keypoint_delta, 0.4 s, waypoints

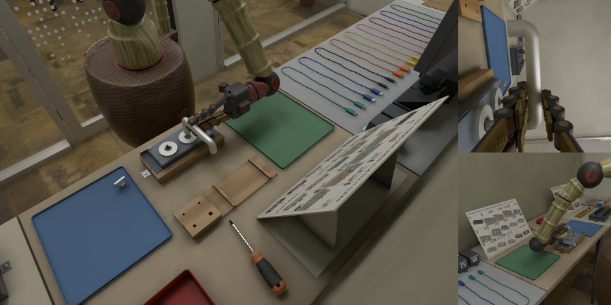R -98 533 536, -76 -1 -65, 0 -100 1, 18. Base. Camera 1479, -1 77 63, 100 1 0

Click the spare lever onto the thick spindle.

R501516500499491499499509499 B500500500
